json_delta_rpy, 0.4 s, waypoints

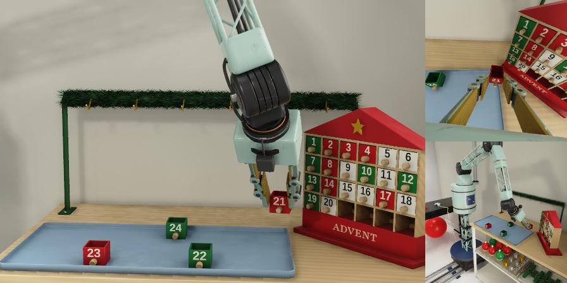R 883 32 121, 15 67 -73, 98 -21 0, 43. Base. Camera 796 -1362 448, -4 99 -15, 100 4 1

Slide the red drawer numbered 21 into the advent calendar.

{"arm": {"position": {"x": 52.5, "y": -28.5, "z": -13.4}, "rotation": {"roll": 4.2, "pitch": -1.2, "yaw": -28.5}, "grip": 0.19}, "base": {"forward": 0.0, "left": -0.2, "turn_left": 0.0}}
